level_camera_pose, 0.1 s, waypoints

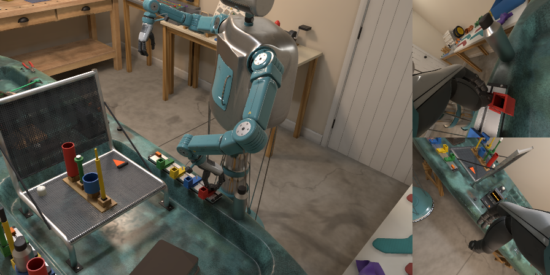R -247 757 1917, 17 95 26, -53 31 -79, 44, tips 15 17 125, 23 76 125, 7 76 126. L 92 1037 1198, 1 100 0, -99 1 -11, 13, tips 24 -33 124, 24 -59 124, 6 -63 125. Base. Camera 1066, 4 55 83, 100 -6 0
R438689729517595526447531421044t500500500i500500500m500500500 L523759549501600500401501489013t500500500i500500500m500500500 B500500500

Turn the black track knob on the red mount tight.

R438690730517595525447530421044i501500500 L523759551500600501401501487000t496498500i500501500m500502500
